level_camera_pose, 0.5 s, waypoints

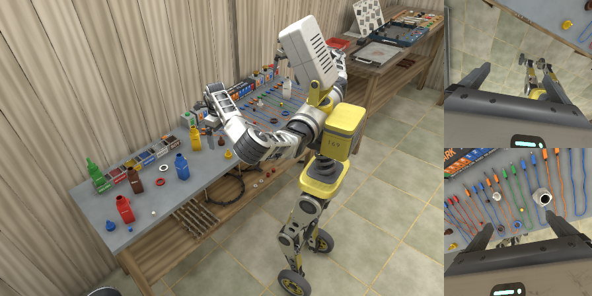R 287 843 1677, -16 98 6, 81 10 57, 110. L -70 735 913, 0 100 0, 59 0 81, 110. Base. Camera 1095, -6 65 76, 100 9 0
R572711669484598506581510557110 L482684478500600500559500581110 B500500500

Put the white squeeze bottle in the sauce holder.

R583713671501600500597499524110
